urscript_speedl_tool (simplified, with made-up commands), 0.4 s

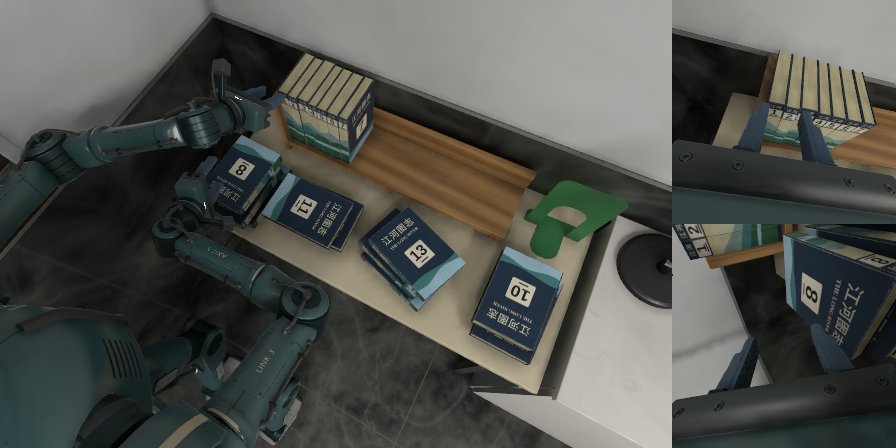R -330 772 446, 16 42 89, -7 91 -41, 62. L -185 663 570, 43 52 74, 87 -1 -50, 35. Base. Camera 1695, -6 92 38, 100 7 0

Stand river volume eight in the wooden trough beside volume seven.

right: speedl(in_tool([-0.002, 0.012, 0.020, 0.00, -0.03, -0.02]), a=5)
right: rq_move(112)
left: speedl(in_tool([0.000, 0.000, 0.000, 0.00, 0.00, 0.00]), a=5)
left: rq_move(174)
set_base([0.000, 0.000, 0.000])
